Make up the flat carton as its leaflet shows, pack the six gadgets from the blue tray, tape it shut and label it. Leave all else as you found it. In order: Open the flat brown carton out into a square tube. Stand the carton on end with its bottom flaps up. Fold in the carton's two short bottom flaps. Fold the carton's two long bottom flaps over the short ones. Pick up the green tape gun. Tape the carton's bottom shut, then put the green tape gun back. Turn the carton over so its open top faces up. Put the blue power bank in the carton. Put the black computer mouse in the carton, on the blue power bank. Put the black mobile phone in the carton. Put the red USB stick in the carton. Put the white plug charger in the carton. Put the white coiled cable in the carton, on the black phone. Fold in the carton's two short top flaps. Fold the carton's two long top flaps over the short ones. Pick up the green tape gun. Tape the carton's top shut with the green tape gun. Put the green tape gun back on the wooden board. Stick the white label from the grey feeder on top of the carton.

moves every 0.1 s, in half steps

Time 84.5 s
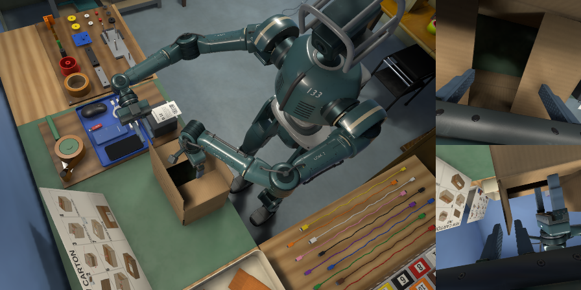C561 R466746384550531419585500553022e495726479 L503766376499600500448499585110e568708338

R527516455
R526516457500500500478
R516510474
hold
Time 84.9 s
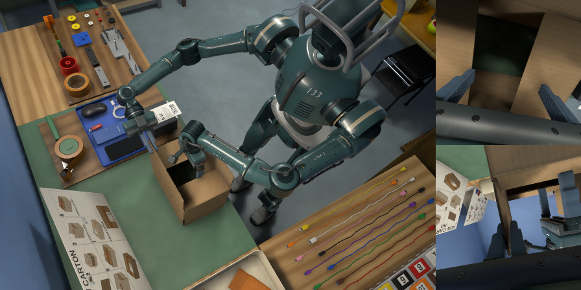C561 R471749376550531419585500552004e496728475 L503766376499600500448499585110e568708338

hold
R501500502498500501500
R509502505491500514500
R517502510481498529500
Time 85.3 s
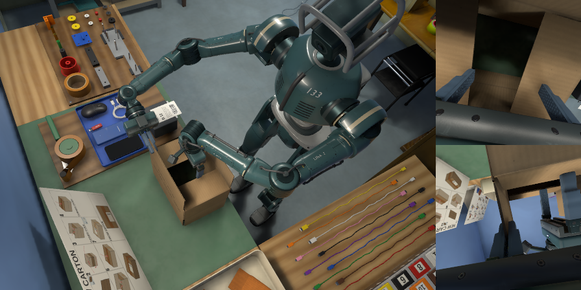C561 R472749376548531418585505552003e496729477 L503766376500600500448499585110e568708338

R523506515474498538500e509516555
R526508516472498543500
R526512516469496547500
R527516515466496550500
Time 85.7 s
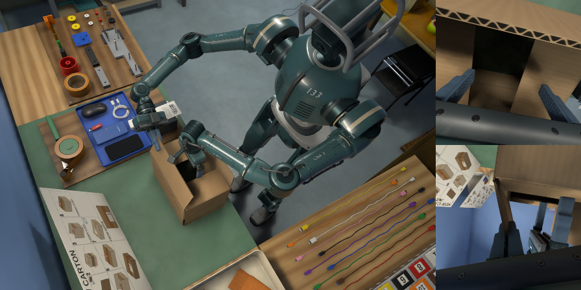C561 R476750379538528412578542547003e499734489 L503766376500600500448500586110e568709338

R527520515467496552500
R525522514467496552500
R522524511468496549500
R521524509469496547500
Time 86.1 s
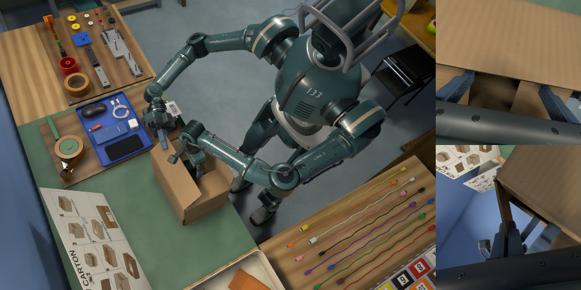C561 R481754382528520406555577532003e506742498 L503766376500600500448500586110e568709338

R517524506472494543500
R515524505473494541500e527536502
R512520504477496535500
R510516503482496526500
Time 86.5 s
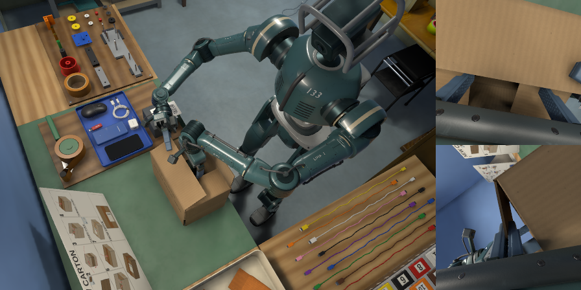C561 R483759384523510403529594517003e512750499 L503766376500600500448500586110e568709338

R506510500491496514500
hold
R504502499499496503500
hold
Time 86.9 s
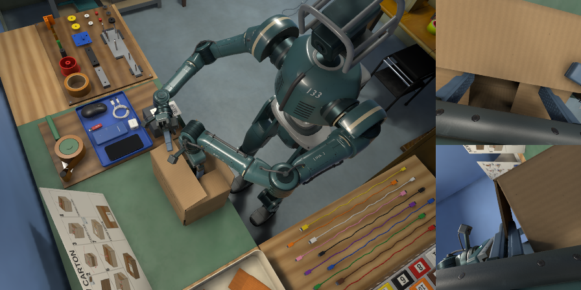C561 R484760384523508403523596513003e514751499 L503766376500600500448500586110e568709338

L498496501
L497456499
L497412499
L499390498
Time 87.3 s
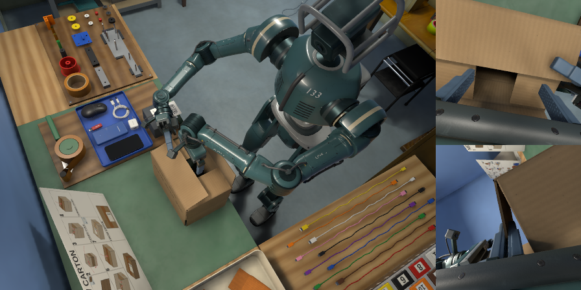C561 R484760383524508403523596513003e514752499 L503754376500600500448500585110e568704338

L503392503e501442502
L521418520e504452499
L542448539e508468493
L563478557
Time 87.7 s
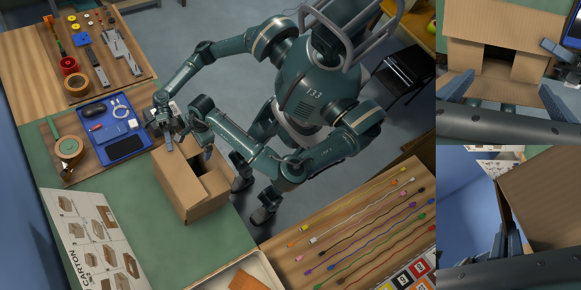C561 R484760383524508403523596513003e514752499 L509739382500600500448500585110e569695337

L574496567
L568512563
L554522550
L526540526
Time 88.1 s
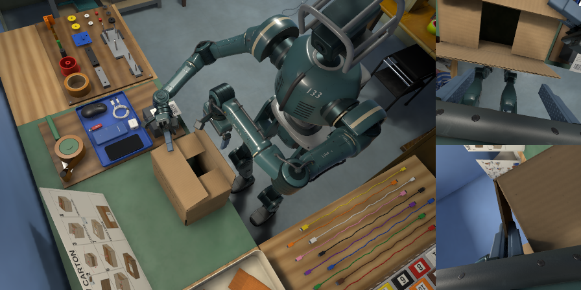C561 R484760383524508403523596513003e514752499 L522742394499600500448500586110e570696335

L499552503
L480536487
L468512480
L466500479
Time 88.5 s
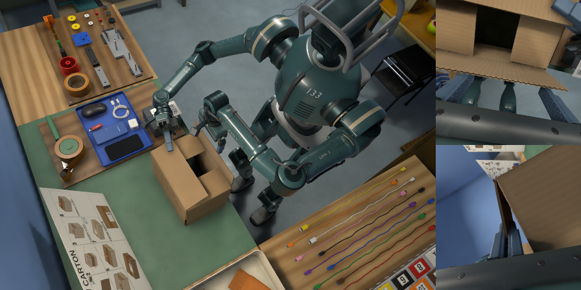C561 R484760383524508403523596513003e514752499 L518748391500600500448500585110e569700336

R501500502 L463502478
L463506476
L460512475e495496509
L459518473
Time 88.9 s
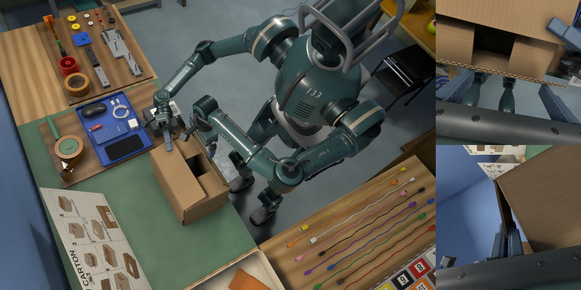C561 R483760384522508403523596513003e514752499 L510749387501600500448500585110e568700338

L462524474
L468532478
R506500500501494502511 L471538481
L474542484
